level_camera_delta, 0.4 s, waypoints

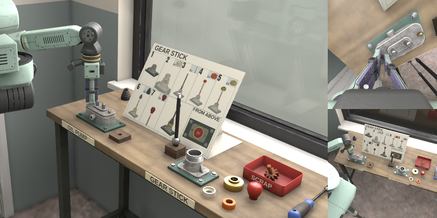R -232 625 1501, 0 100 0, 18 0 -98, 7. Base. Camera 700, 2 40 92, 100 -5 0

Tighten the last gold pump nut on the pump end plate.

R500499501500448500514 B500500500
